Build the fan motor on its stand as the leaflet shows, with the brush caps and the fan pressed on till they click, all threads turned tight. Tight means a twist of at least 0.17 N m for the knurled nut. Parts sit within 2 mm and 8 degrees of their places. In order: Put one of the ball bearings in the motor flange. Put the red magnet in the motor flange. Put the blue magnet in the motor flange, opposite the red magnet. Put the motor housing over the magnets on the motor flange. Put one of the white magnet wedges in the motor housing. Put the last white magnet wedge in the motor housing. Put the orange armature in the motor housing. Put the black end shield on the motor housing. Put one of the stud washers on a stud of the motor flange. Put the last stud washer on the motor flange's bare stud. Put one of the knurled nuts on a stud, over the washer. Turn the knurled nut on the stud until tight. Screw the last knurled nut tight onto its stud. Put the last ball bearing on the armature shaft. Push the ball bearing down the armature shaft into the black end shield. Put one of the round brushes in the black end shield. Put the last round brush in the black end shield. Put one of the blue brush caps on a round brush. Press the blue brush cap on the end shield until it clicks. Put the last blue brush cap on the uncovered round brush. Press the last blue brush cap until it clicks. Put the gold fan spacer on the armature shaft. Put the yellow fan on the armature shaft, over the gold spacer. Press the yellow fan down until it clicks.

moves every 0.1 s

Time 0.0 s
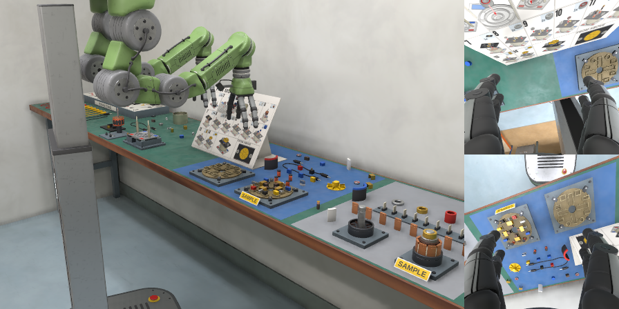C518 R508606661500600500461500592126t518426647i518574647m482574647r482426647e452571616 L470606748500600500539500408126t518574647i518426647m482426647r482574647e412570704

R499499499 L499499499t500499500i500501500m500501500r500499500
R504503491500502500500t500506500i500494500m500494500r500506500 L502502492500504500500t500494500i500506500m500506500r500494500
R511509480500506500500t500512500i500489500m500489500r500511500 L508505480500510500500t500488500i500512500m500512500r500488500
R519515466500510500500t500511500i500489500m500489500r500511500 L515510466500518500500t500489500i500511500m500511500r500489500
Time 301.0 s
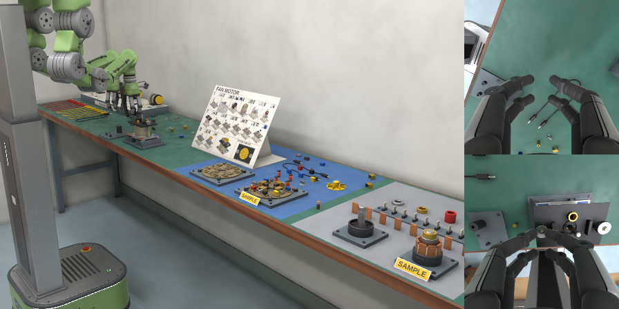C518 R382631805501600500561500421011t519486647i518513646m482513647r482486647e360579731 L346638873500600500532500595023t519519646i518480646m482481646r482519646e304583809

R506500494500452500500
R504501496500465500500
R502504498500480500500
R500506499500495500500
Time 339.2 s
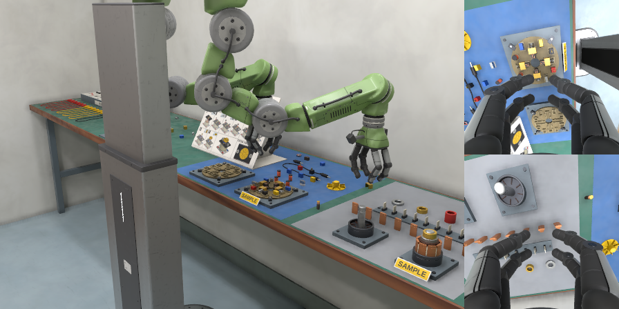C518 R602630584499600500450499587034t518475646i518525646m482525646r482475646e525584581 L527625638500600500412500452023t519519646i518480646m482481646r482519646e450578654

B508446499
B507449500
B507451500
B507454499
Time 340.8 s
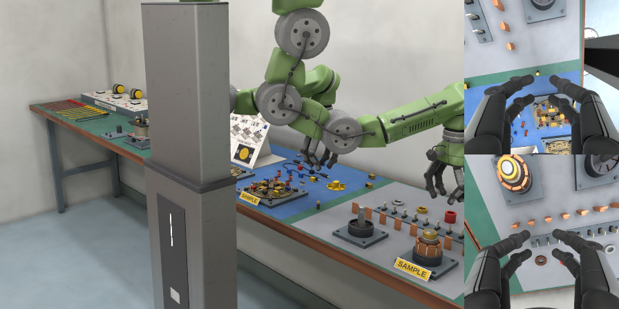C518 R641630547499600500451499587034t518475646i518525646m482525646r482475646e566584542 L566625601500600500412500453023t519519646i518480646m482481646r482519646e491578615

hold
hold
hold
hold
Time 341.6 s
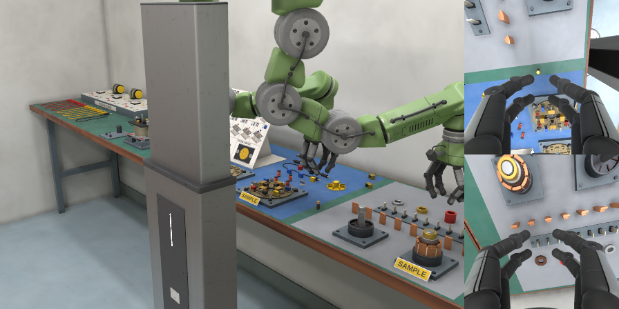C518 R640630547499600500451499587034t518475646i518525646m482525646r482475646e566584542 L566630604500600499414500449023t519519646i518480646m482481646r482519646e490581616

L494542520500491499500
L496538513500491499500
L498528505500492499500
L499515501
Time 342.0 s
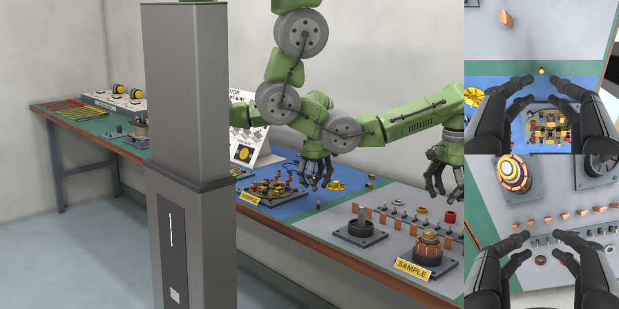C518 R640630547499600500451499587034t518475646i518525646m482525646r482475646e566584542 L564646609500600499422500438023t519519646i518480646m482481646r482519646e487586617

hold
hold
hold
hold
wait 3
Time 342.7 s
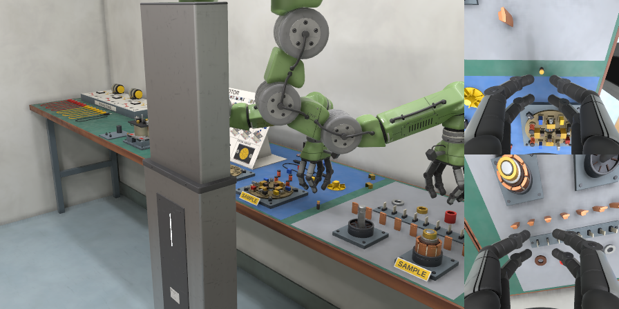C518 R640630547499600500451499587034t518475646i518525646m482525646r482475646e566584542 L564647609501600499422500438023t519519646i518480646m482481646r482519646e487587617

L498507501
L498515501
L498522501
L499522501500499500500
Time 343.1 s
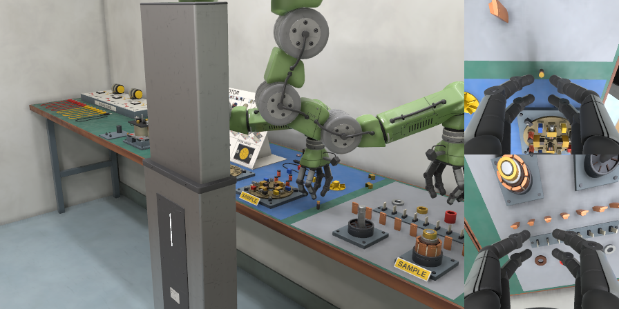C518 R640630547499600500451499587034t518475646i518525646m482525646r482475646e566584542 L564652610500600499422500438023t519519646i518480646m482481646r482519646e487589617

L499518501
L498512500
hold
L499501500
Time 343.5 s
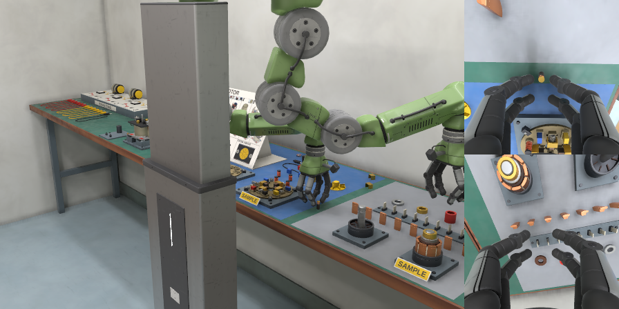C518 R640630547499600500451499587034t518475646i518525646m482525646r482475646e566584542 L564658610500600499422500437023t519519646i518480646m482481646r482519646e487590617

hold
Lt500498500i500502500m500502500r500498500
Lt500496500i500505500m500505500r500496500
Lt500496500
Lt500496500i500505500m500505500r500496500
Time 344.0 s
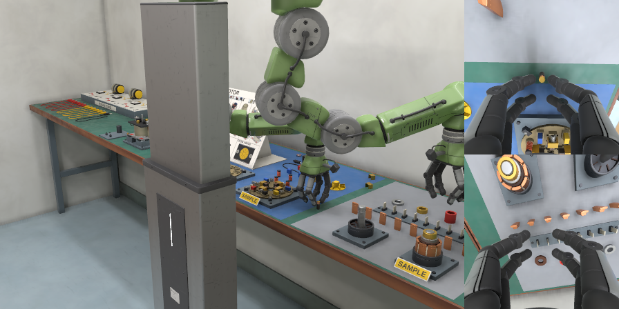C518 R640630547499600500451499587034t518475646i518525646m482525646r482475646e566584542 L564658610500600499422500437016t519516646i518484646m482484646r482516646e487590617

Lt500496500i500505500m500505500r500496500
Lt500496500i500505500m500505500r500496500
Lt500496500i500505500m500505500r500496500
Lt500496500i500505500m500505500r500496500
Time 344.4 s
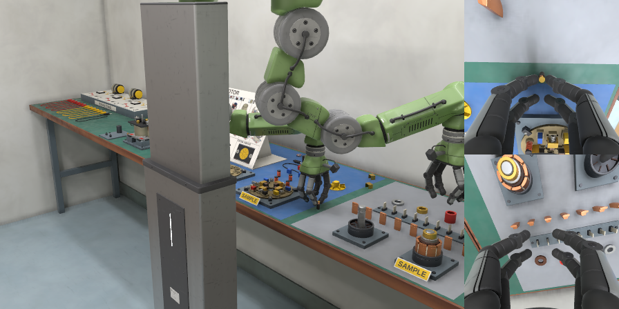C518 R640630547499600500451499587034t518475646i518525646m482525646r482475646e566584542 L564658610500600499422500437008t519512646i518488647m482489647r482512646e487590617

Lt500501500i500500499m500505500r500496501
Li500500499m500505500r500496500
Lr500495500
Lt500495498i500506498m500504498r500496498
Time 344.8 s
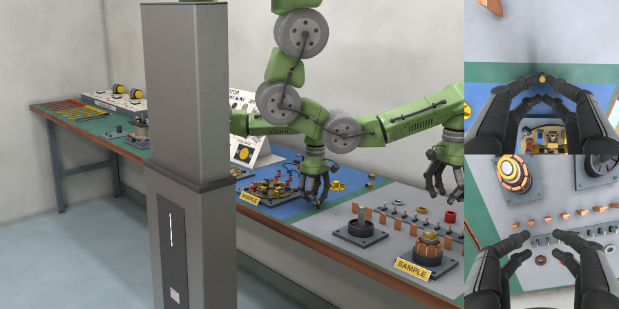C518 R640630547499600500451499587034t518475646i518525646m482525646r482475646e566584542 L564658610500600499422500437009t519513647i518488647m482494647r482508647e487590617

Lt500490496i500513495m500511494r500489494
Lt500486494i500520491m500518490r500482490
Lt500486494i500520490m500518490r500482490
hold
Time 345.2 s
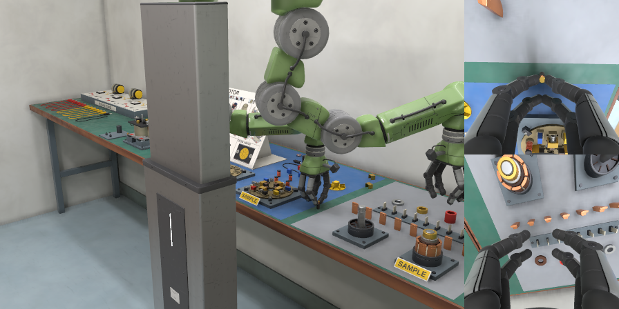C518 R640630547499600500451499587034t518475646i518525646m482525646r482475646e566584542 L564658610500600499422500437004t519511646i518490646m482496646r482506646e487590617

Li500519491
hold
hold
R493501513t500502500i500496499m500496499r500504499 L499488500
R488503528t500511497i500483495m500483495r500517495 L499475502
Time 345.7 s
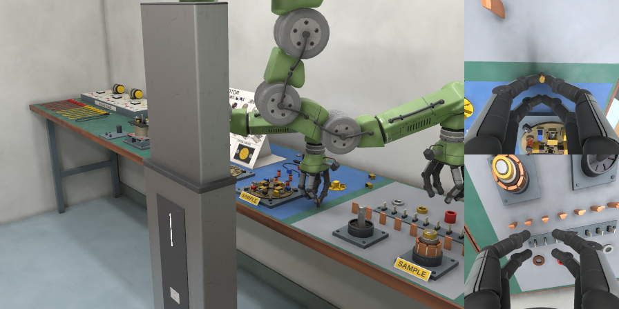C518 R639630551499600500451499587030t518476646i518523646m482523646r482477646e565584542 L564655610501600499422500437004t519510646i518490646m482496646r482506645e487590617

R482506543t500503500i500494499m500495499r500506499 L498466515
R478507552t500497501i500504501m500504501r500496501 L497465531
R475508557500500499500m500509503r500491503e493504506 L497470546500501500500e500495504
R475508558 L496479557e503499505
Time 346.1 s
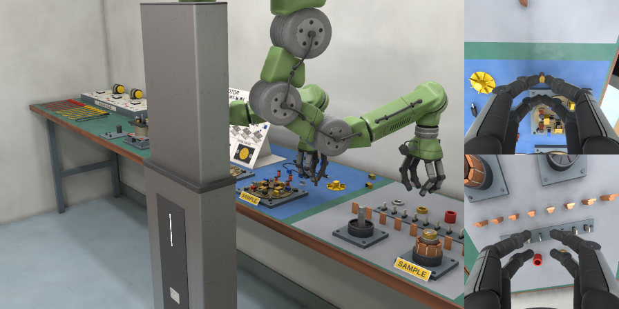C518 R630634572499600499451500587030t518476646i518522646m482522646r482478646e560587547 L563642624501600499422500438004t519510646i518490646m482496646r482506645e486586618

R475508558i500503501 L493487563
R475509556 L490492564501501501500
R472508554501499500500 L488496564501502500500
R470507550 L485499564
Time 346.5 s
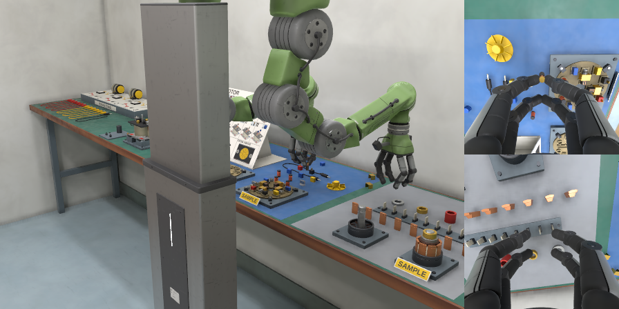C518 R619638596500600499450501587032t518476646i518524647m482524647r482477647e558590552 L559639651501600498421500439004t519510646i518490646m482496646r482506645e488586621

R473505538 L478500561501501500500
R479504525 L471500559501502500500
R488502511 L464500555
L459500551502502501500
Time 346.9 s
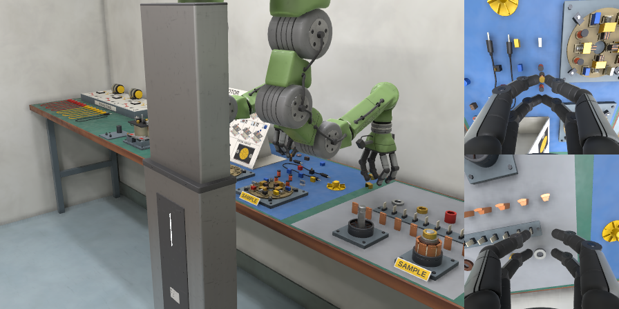C518 R612639605500600500450500587032t518476646i518524647m482524647r482477647e556592554 L546639675501600498420500441004t519510646i518490646m482496646r482506645e488587625

L455500547502502501500
R500500499 L451500544501502501500
L447500539
L445500536501502500500
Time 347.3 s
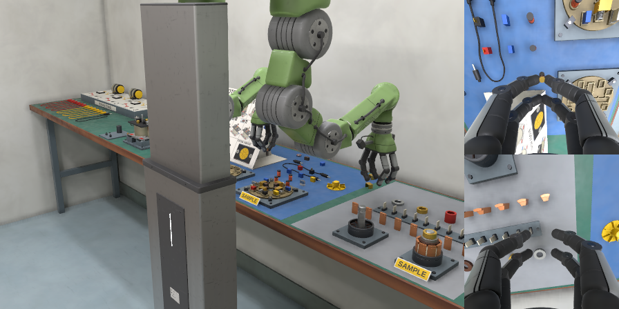C518 R612639605500600500450500587032t518476646i518524647m482524647r482477647e556592554 L526639693501600499418500443004t519510646i518490646m482496646r482506645e486587628

L443500532
L441500530501502501500
L440500525
L442500521
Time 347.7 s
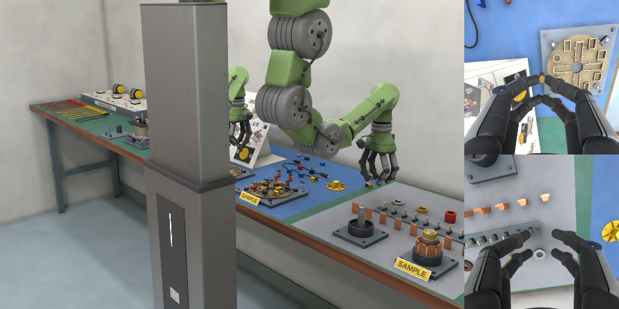C518 R612639605500600500450500587032t518476646i518524647m482524647r482477647e556592554 L501639705501600499417501445004t519510646i518490646m482496646r482506645e483588631

L453500515501501501500
L467500510
L483500505
L494500501
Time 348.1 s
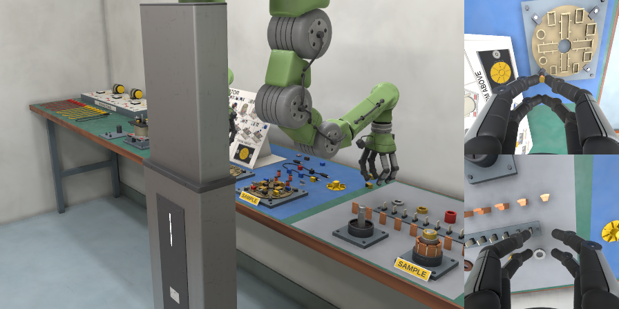C518 R612639605500600500450500587032t518476646i518524647m482524647r482477647e556592554 L489639708501600499416500446004t519510646i518490646m482496646r482506645e481589633

hold
hold
hold
hold
L500500498
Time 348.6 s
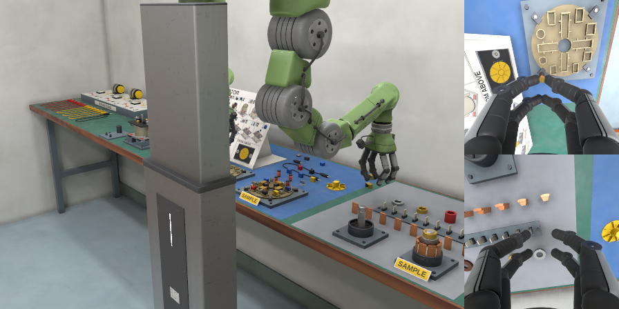C518 R612639605500600500450500587032t518476646i518524647m482524647r482477647e556592554 L490639708500600500416500445004t519510646i518490646m482496646r482506645e481589633

hold
L501499498
hold
hold
hold
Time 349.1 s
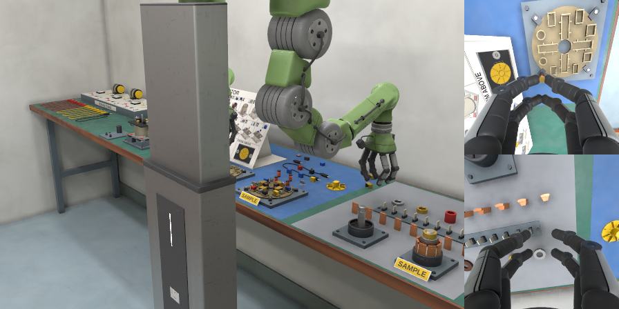C518 R612639605500600500450500587032t518476646i518524647m482524647r482477647e556592554 L490639708500600500416500445004t519510646i518490646m482496646r482506645e481589633

Le501505503 B502502502
B507509508
L499500500 B515519517
B523530527
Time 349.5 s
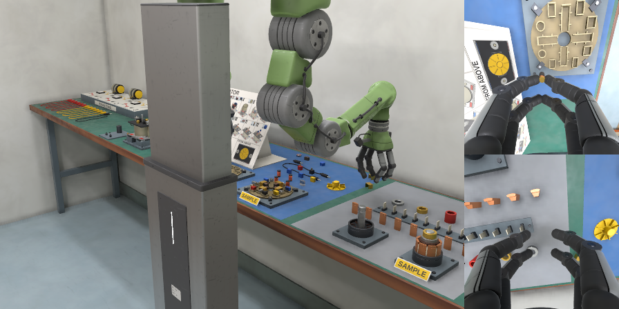C518 R610639614500600501447499585032t518476646i518524647m482524647r482476647e556592560 L485638713500600501418501443004t519510646i518490646m482496646r482506645e479590637

B529539535
B534546541
B537550544
B539553547
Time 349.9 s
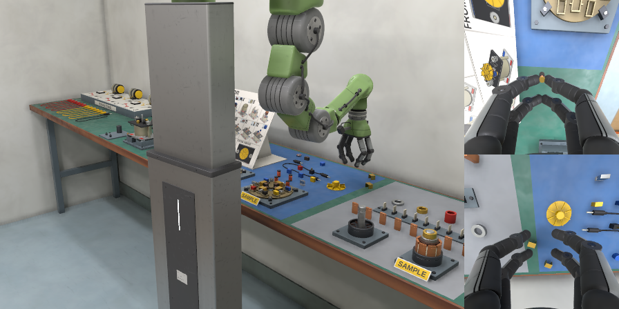C518 R602640654500600500437500578032t518476646i518524647m482524647r482476647e555592590 L466640737500600500426500433004t519510646i518490646m482496646r482506645e470590658

B539553547
B538551546
Le499504503 B535547542
B531541537
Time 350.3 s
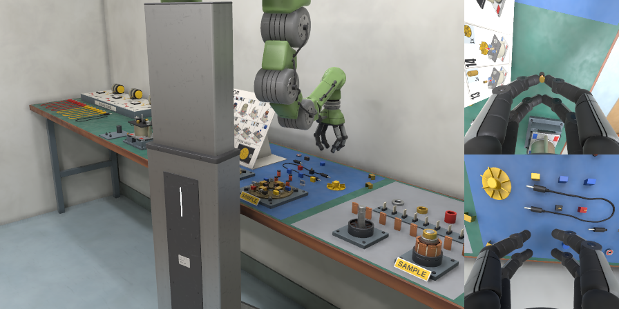C518 R590639689500600500429500570032t518476646i518524647m482524647r482476647e550592625 L445639756500600500434500425004t519510646i518490646m482496646r482506645e457590680

B525533530
B518523522
B510513512
hold
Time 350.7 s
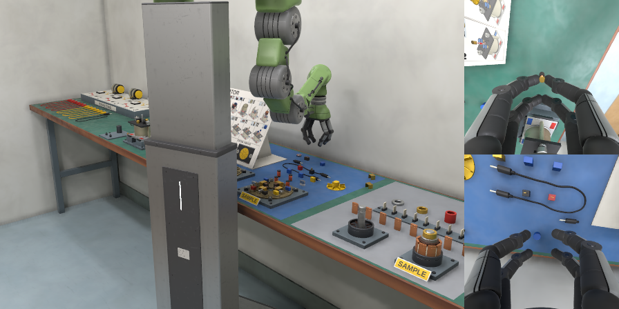C518 R581639709500600499424500565032t518476646i518524647m482524647r482476647e546592641 L432640766501600499439500421004t519510646i518490646m482496646r482506645e449590691

hold
hold
hold
hold
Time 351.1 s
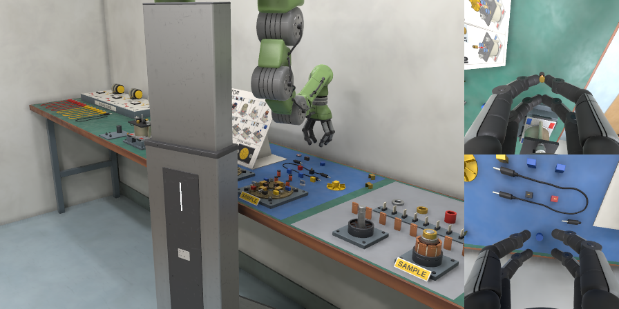C518 R582639707500600500424500565032t518476646i518524647m482524647r482476647e546592642 L433639764500600500439500421004t519510646i518490646m482496646r482506645e449590691

hold
hold
hold
hold
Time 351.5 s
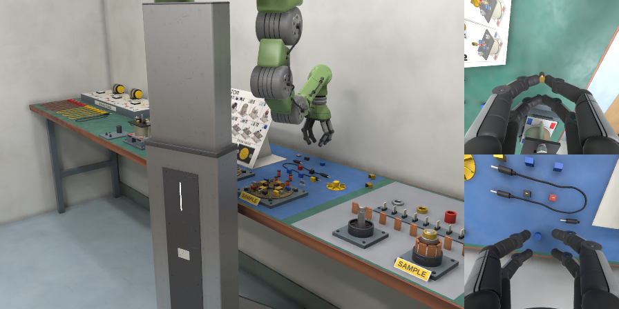C518 R581639709500600500424500565032t518476646i518524647m482524647r482476647e546592642 L432639765500600500439500421004t519510646i518490646m482496646r482506645e449590691

hold
R498502510
R495506523
R493508535
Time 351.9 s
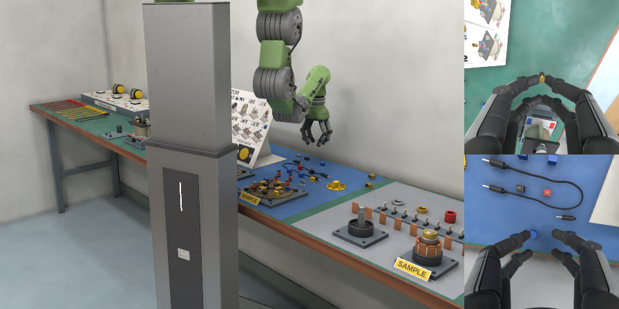C518 R580641715500600500424500565032t518476646i518524647m482524647r482476647e547592645 L432639765500600500439500421004t519510646i518490646m482496646r482506645e449590691

R492510540
R491510543
R489510542
R487509541
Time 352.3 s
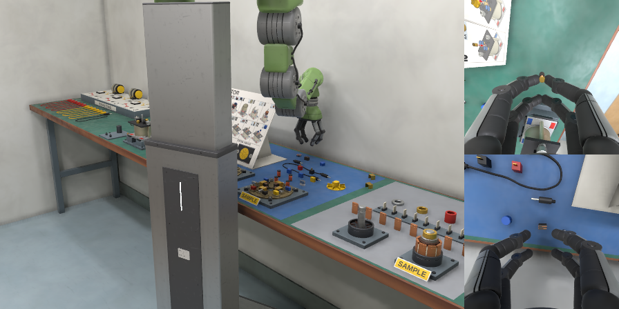C518 R576646733500600499424501565032t518476646i518524647m482524647r482476647e550590659 L432639765500600500439500421004t519510646i518490646m482496646r482506645e449590691

R486509539
R487507532
R490505523
R494502511
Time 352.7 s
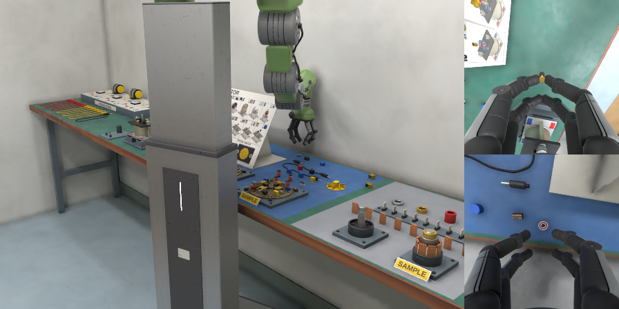C518 R571649744500600499424501565032t518476646i518524647m482524647r482476647e550587671 L432639765500600500439500421004t519510646i518490646m482496646r482506645e449590691

hold
hold
hold
hold
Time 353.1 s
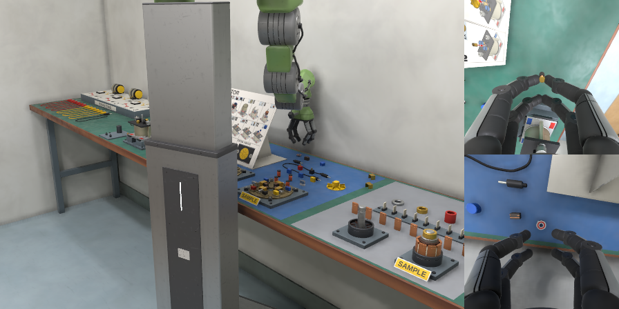C518 R571649745500600500424500565032t518476646i518524647m482524647r482476647e550587671 L432639765500600500439500421004t519510646i518490646m482496646r482506645e449590691

hold
R501500499
R501500499
hold
hold
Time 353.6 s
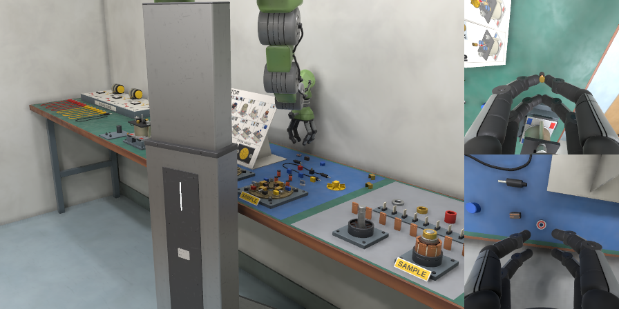C518 R571649745500600500424500565032t518476646i518524647m482524647r482476647e550587671 L432639765500600500439500421004t519510646i518490646m482496646r482506645e449590691

R501508499
R501518499
R501525499
R501525499
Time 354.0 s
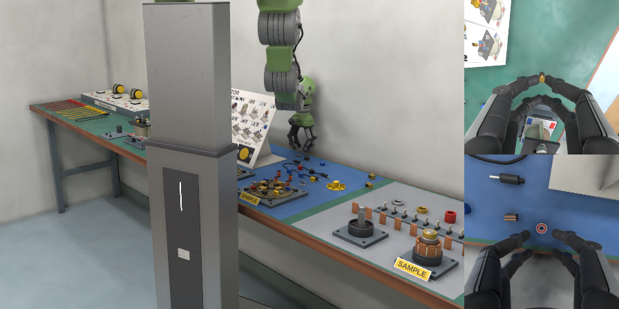C518 R571655746500600500424500565032t518476646i518524647m482524647r482476647e550588672 L432639765500600500439500421004t519510646i518490646m482496646r482506645e449590691

R501520499
R500513498
R500505499
hold
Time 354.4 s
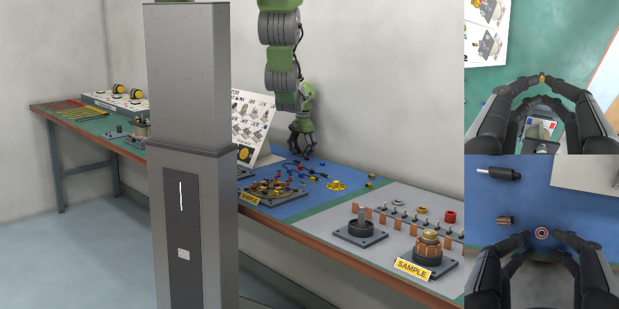C518 R571662746500600500424500565032t518476646i518524647m482524647r482476647e550589672 L432639765500600500439500421004t519510646i518490646m482496646r482506645e449590691

R500500499
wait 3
R499500498t500502500i500497500m500497500r500503500
Rt500505500i500495500m500495500r500505500
Ri500495500m500495500r500505500
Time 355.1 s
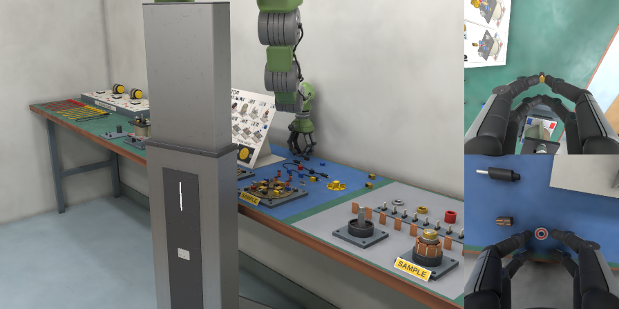C518 R571662745500600500424500565026t518479646i518521647m482521647r482479647e550589672 L432639765500600500439500421004t519510646i518490646m482496646r482506645e449590691

Rt500505500i500495500m500495500r500505500
Rt500505500i500495500m500495500r500505500
Rt501504500i500495500m500495500r500505500
Ri500498500m500495500r500505500
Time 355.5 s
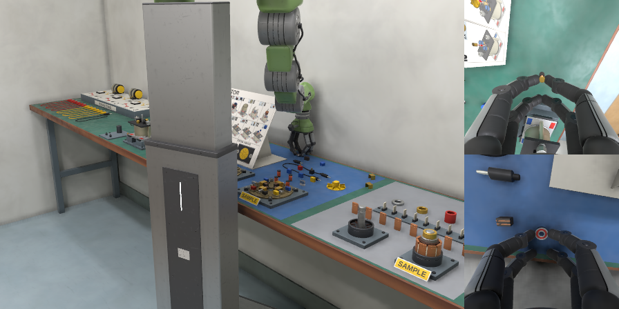C518 R571662745500600500424500565018t518483647i518517647m482515647r482484647e550589672 L432639765500600500439500421004t519510646i518490646m482496646r482506645e449590691

Rt500499500i500500499m500495500r500505500
Rt500502499i500497499m500499499r500502499
Rt500506498i500492497m500495497r500505497
Rt500509497i500487496m500491496r500509496
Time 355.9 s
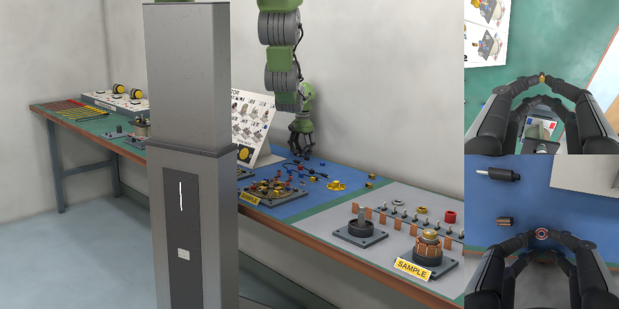C518 R571662745500600500424500565017t519484646i518517646m482510645r482490645e550589672 L432639765500600500439500421004t519510646i518490646m482496646r482506645e449590691

Rm500491496r500509496
Rt500508497m500494498r500506498
Rt500505498i500492497m500499500r500501500
hold
Ri500492498
hold
R501499499 L500497499
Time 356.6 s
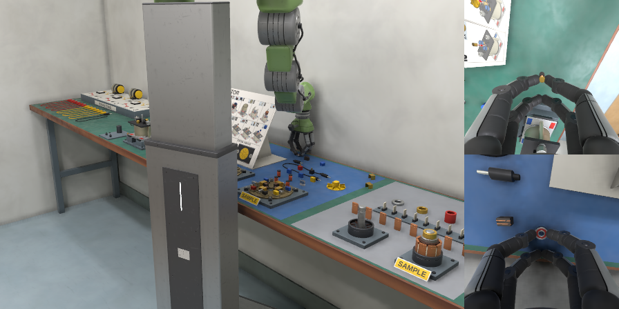C518 R571661746500600500424500565014t519485646i518515646m482507644r482493644e550589672 L432639765500600500439500421004t519510646i518490646m482496646r482506645e449590691

R501489499 L501486501500501500500
R501477497 L503473504500502500500
R500462492500502500500t500503499i500494498m500497499r500503499 L507461513500503500500
R500455482500505500500t500504499i500495498m500495498r500505498 L510457521500504500500
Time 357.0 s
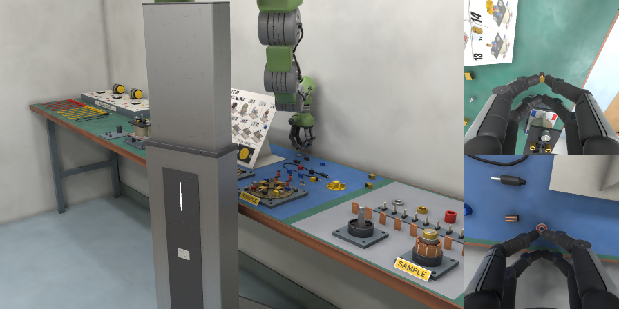C518 R571653744500600500425500566002t519490644i518507644m482507644r482493644e550588670 L434630768500600500437500422004t519510646i518490646m482496646r482506645e449585695

R503465476500505500500t500500502i500503502m500503502r500497502 L508467518
R503484483t500496502 L505485508
Rt500499500i500498500m500497499r500503499
R501500498499501500500t500500501i500501501m500502501r500499501
